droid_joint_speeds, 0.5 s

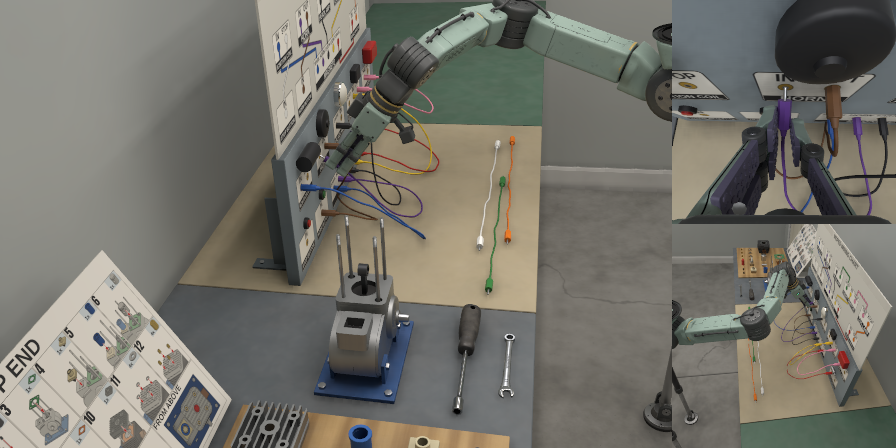R joints 23 106 -87 92 72 -80 72, 860 227 159, 60 1 -80, 1 -100 0, 12. Torso joints 610. Base. Camera 513 1501 812, 24 -82 -52, -97 -23 -8

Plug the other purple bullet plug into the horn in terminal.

[0.05, 0.02, -0.01, 0.15, -0.19, 0.05, 0.12, 1.00, 0.000, 0.000, 0.000, 0.000]
